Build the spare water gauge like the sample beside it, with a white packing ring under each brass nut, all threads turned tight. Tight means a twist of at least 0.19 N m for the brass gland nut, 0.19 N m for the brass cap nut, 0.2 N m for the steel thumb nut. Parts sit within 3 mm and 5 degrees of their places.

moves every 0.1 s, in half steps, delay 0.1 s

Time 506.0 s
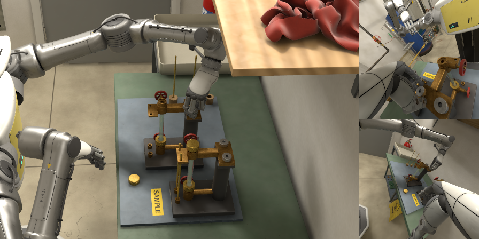C543 R445790508500600500570500571104t509490633i525612635m507613635r489613631e425786418 L528801588501600500546500589029t515473633i526427635m506429635r489454562e463765640

Lt500500501i500499501m500497501r500502507
L497494502r500501505
L497490502500498500500i500501500m500502500r500500503
L497490502500478500500r500500502e492490518
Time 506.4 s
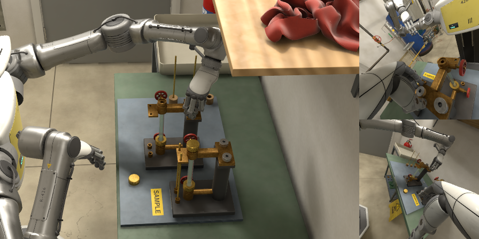C543 R445790508500600500570500571104t509490633i525612635m507613635r489613631e425786418 L528800588500600500546500589034t514474634i526425636m506424636r489457570e463765640

L497492502500452500500e480482558
L495492503500428500500
L495494503499410498500
L495498503497402499500e444450583
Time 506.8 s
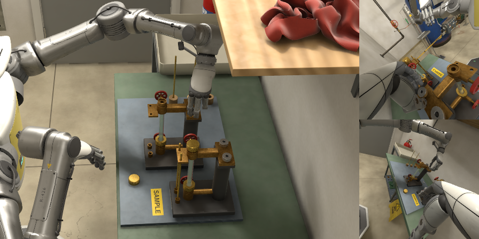C543 R445790508500600500570500571104t509490633i525612635m507613635r489613631e425786418 L528799588500600501506499600033t515474634i526425635m506425635r489457571e459761651

L497500502497400499500
L496498500499400498500
L496498500498400497500e440404493
L496498500498402497500
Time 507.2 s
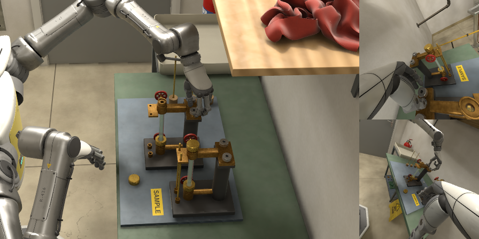C543 R445790508500600500570500571104t509490633i525612635m507613635r489613631e425786418 L528799588499600501437498577033t515474634i526425635m506425635r489457571e446747664

L497498502499402498500
L494500501499400498500e468416412
L497500502501400497500
L497498502501400497500e490454390
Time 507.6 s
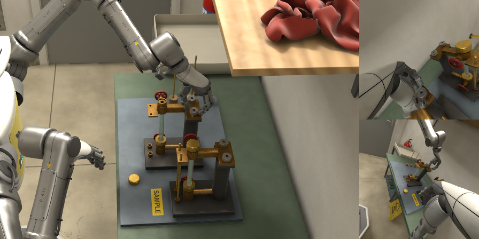C543 R445790507500600500570500571104t509490633i525612635m507613635r489613631e425786418 L527799588499600499401499514032t515473634i526425635m506425635r489457571e436727651

L499498503502400499500
L499496503503400498500e509490379
L498498501503400498500
L498498501502400499500e527524386
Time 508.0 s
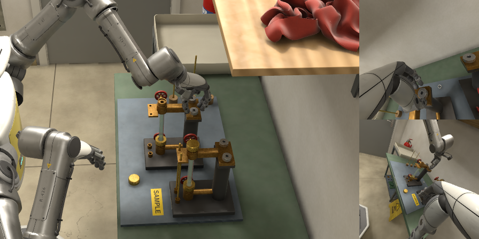C543 R445790507500600500570500571104t509490633i525612635m507613635r489613631e425786418 L528799588500600499423500436033t515474634i526425635m506425635r489457571e437721623

L497500502503402501500
L496506500503412501500
L496514500503428501500
L497510502503456501500
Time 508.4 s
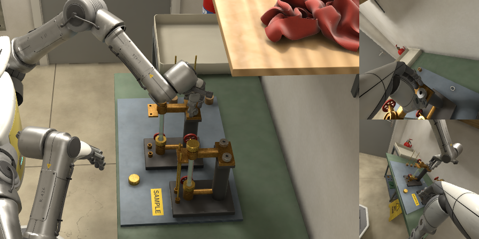C543 R445790507500600500570500571104t509490633i525612635m507613635r489613631e425785418 L528800588500600499472499404033t515474634i526425635m506425635r489457571e442727608

hold
L495500503500496500500
hold
Lt500499500m500500501
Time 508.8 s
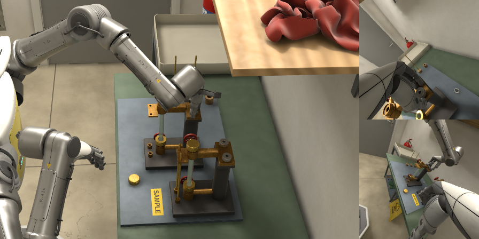C543 R445790507500600500571500571104t509490633i525612635m507613635r489613631e424785418 L527801588500600500485500401032t515474634i526425635m507426635r489457571e445731603

Lt501495500i500504500m500504500
hold
Lt501495500i500504500m500505500
Lt500501500i500504500m500505500
Li500504500m500505500
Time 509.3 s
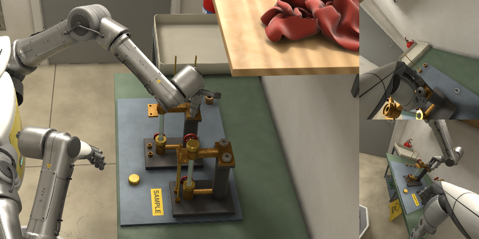C543 R445790507500600500570500571104t509490633i525612635m507613635r489613631e425785418 L527801588500600500485500401025t515471635i526429635m507430635r489457571e445731603

Lt500501500i500504500m500505500
Li500505500m500499500
hold
Li500505500
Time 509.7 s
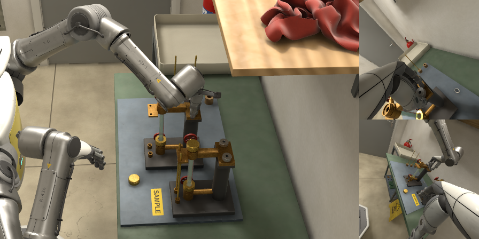C543 R445790508500600500570500571104t509490633i525612635m507613635r489613631e425785418 L527801588500600500486500401023t515472635i526433635m507433636r489457571e445731603

Lt501493499i499502499m500504499
Lt501489497i499503498m500507498r500500497
L497500502500502500500t501491498m500506499e499502491
L497498502500522500500t501491498i499504499r500500497
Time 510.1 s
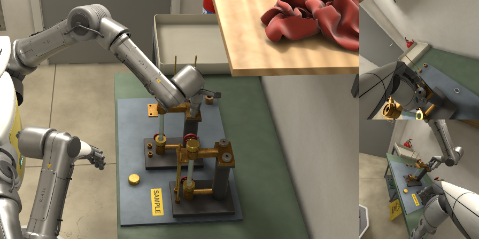C543 R445790507500600500570500571104t509490633i525612635m507613635r489613631e425786418 L527801588500600500486500401021t515471634i526434635m507433635r489457571e445731603

L497498502500548500500t501490498i499505499m500505498r500500497
L498498504499572498500t501489498r500500497
L498498504499590498500t501489497i499506498m500506497r500500497e470458577
L498498504500598500500t501487497r500499497
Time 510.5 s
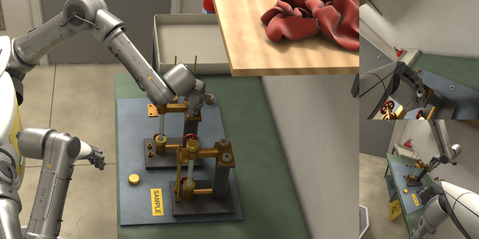C543 R445790507500600500570500571104t509490633i525612635m507613635r489613631e425786418 L528801588500600501454500411020t515471634i526434635m507434635r489457566e441725610

L497498502498598501500t501485496i499506498m499507497r500499497
L497498502497600499500t501485496i499507498r500499497e488498611
L496498505497600499500t501486496
L496498505498600501500t500486496r500499498
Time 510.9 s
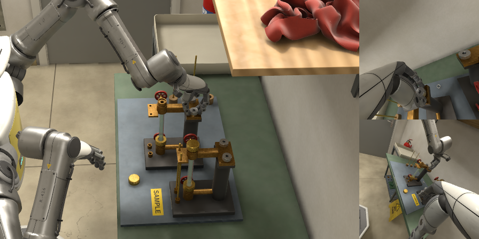C543 R445790508500600500570500571104t509490633i525612635m507613635r489613631e425786418 L528801588500600501406500465019t515469634i526434635m506434635r489456562e436720632

L498498504498598501500t500487496i498508497e515546602
L498500504497596499500t500487497m500508497r500498499
L498498504497596499500t500487497
L499498505498596501500t500487497
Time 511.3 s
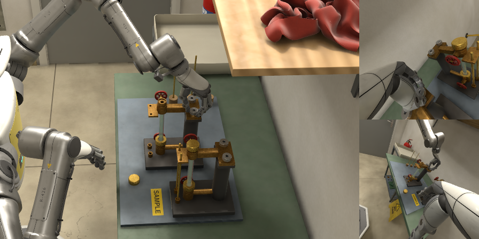C543 R445790508500600500570500571104t509490633i525612635m507613635r489613631e425786418 L527801588500600501407500537019t515469634i526434635m506434635r489454560e438729654

L500498507498598501500t499488497i499508498
L499498505498600501500t499488497e560606512
L499498505498600501500t499487497
L498498504498600501500t499488496e565578444
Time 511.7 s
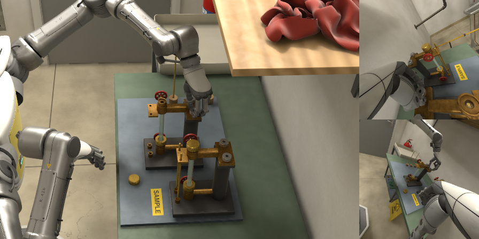C543 R445790508500600500571500571104t509490633i525612635m507613635r489613631e425786418 L527801588501600501456499590019t515468634i526433635m506434635r489453560e448750664

L499498505499600503500t499488496
L499500505499590503500t499488496
L498500504499574503500t499489497
L496500505501548502500t498489497i498510497e523508415
